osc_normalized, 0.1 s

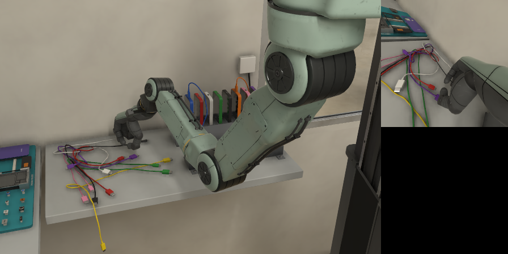R 466 -565 883, 9 8 -99, 66 -75 0, 6, tips 22 38 129, 24 74 131, 8 52 90, -13 49 80. Camera 285 672 1612, -2 -88 -47, -100 2 -1

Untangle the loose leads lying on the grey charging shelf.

[0.050, 0.053, -0.033, 0.000, 0.000, 0.000, 0.90, 0.000, 0.000, 0.000, 0.000, 0.000, 0.000, 0.000, 0.000, 0.000, 0.000, 0.000, 0.000]
